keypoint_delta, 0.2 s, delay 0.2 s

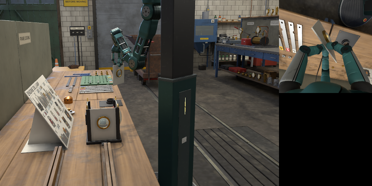R -158 274 2031, -2 100 5, -11 4 -99, 0, tips 0 -5 150, 9 5 152, -5 3 150. Base. Camera 517, 0 23 97, 100 1 0

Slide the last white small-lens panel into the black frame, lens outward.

R432481406462494543499504472t500526481i466480469m532482469 B500500500
